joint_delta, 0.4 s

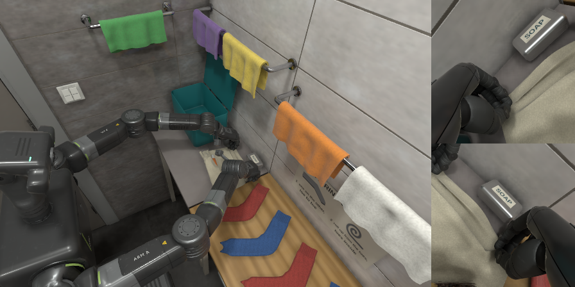R joints 97 -1 -104 42 -99 44 -141, 714 45 854, 3 10 -99, 97 25 6, 0, tips 16 46 121, 21 58 125, 4 56 124, -13 54 121, -28 56 109. L joints 92 27 -90 52 74 -47 17, 740 222 854, 7 4 -100, -98 21 -6, 0, tips 16 -49 120, 21 -57 124, 4 -54 123, -12 -53 122, -28 -55 109. Torso joints 216. Base. Camera 310 -476 1755, 30 61 -73, 90 -44 0

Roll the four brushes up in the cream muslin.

R505505499513499507507500t501509496i500491497m500498500r500500500l500500500 L503503500505499492501500t501494497i500508497m500500500r500501500l500501500
